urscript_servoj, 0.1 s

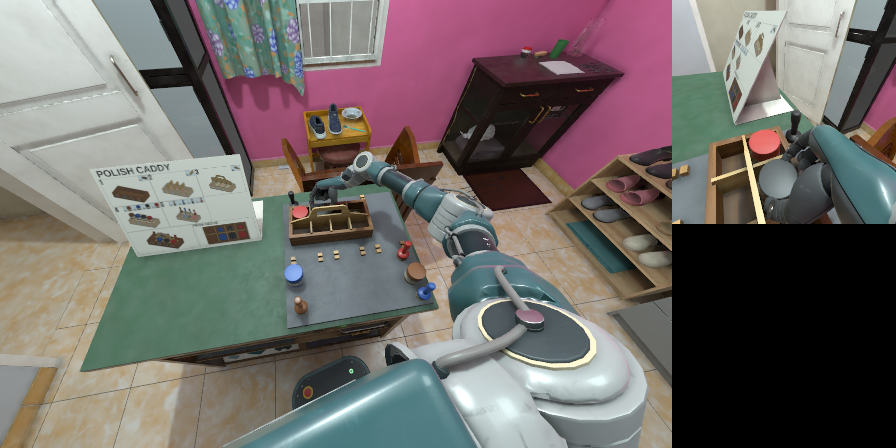R joints 49 39 -57 57 112 -58 -33, 602 -165 85, -30 46 -83, 82 58 2, 32, tips 15 14 124, 15 78 126, 6 45 63, -10 42 56, -22 42 51. Torso joints 842. Base. Head -22 55. Camera 121 -32 702, 53 -21 -82, -38 -93 0
servoj([0.8578, 0.6865, -1.0019, 0.9911, 1.9561, -1.0133, -0.5760])
rq_move(169)
set_thumb([0.015, 0.014, 0.124])
set_index([0.015, 0.078, 0.126])
set_middle([0.006, 0.045, 0.063])
set_ring([-0.010, 0.042, 0.056])
set_little([-0.022, 0.042, 0.051])
set_torso([0.842])
set_base([0.000, 0.000, 0.0000])
set_head([-0.3851, 0.9597])

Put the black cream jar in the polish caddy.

servoj([0.8632, 0.6795, -1.0017, 0.9777, 1.9575, -1.0247, -0.5854])
rq_move(164)
set_thumb([0.015, 0.012, 0.124])
set_index([0.015, 0.079, 0.125])
set_ring([-0.010, 0.041, 0.056])
set_head([-0.3829, 0.9603])
